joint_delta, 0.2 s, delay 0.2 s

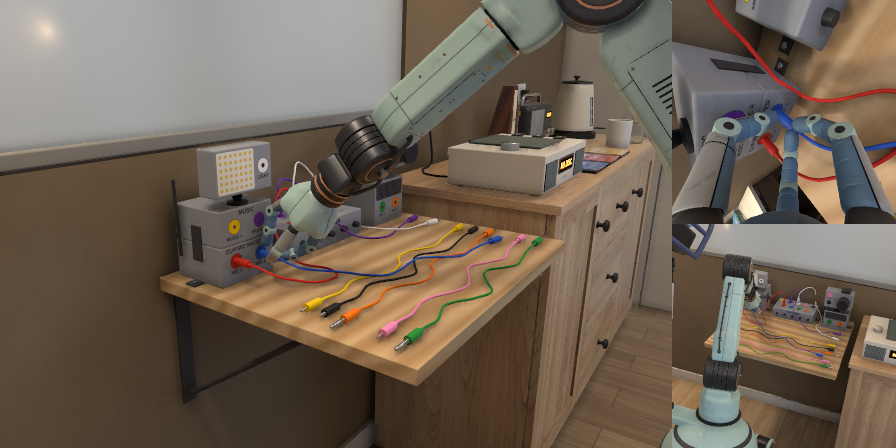R joints -15 14 105 106 -10 90, 632 132 52, 70 6 -71, -71 15 -69, 19, tips 0 -17 147, 10 15 144, -8 15 143. Torso joints 22. Base. Camera 18 776 348, 58 -77 -28, -80 -60 0

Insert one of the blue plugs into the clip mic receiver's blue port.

R504511479523500474484t500500500i495492498m504490498 B500500500
